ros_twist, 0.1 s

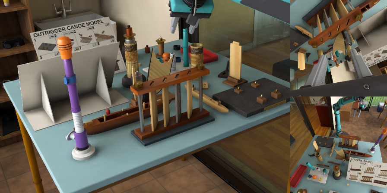R 335 430 422, 59 11 -80, 1 99 15, 46. Camera -693 697 724, 89 -12 -44, -17 -98 -7

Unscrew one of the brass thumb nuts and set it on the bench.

twist: {linear: {x: 0.120, y: 0.141, z: -0.178}, angular: {x: 0.45, y: 0.65, z: -1.64}}
gripper: {position: 0.046}
